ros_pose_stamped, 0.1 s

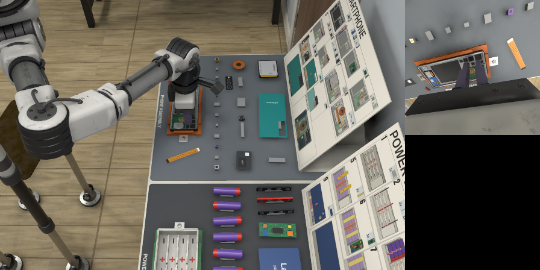R 633 -63 32, 0 0 -100, -4 -100 0, 15. Base. Camera 705 -830 936, -3 61 -79, 100 0 -4
pose: {position: {x: 0.6328, y: -0.0633, z: 0.0320}, orientation: {x: 1.000, y: -0.018, z: 0.000, w: 0.001}}
gripper: {position: 0.0153}
base: {forward: 0.0000, left: 0.0000, turn_left: 0.000}

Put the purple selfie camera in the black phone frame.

pose: {position: {x: 0.6473, y: -0.0801, z: 0.0380}, orientation: {x: 1.000, y: -0.023, z: -0.004, w: 0.003}}
base: {forward: -0.0001, left: 0.0000, turn_left: 0.000}
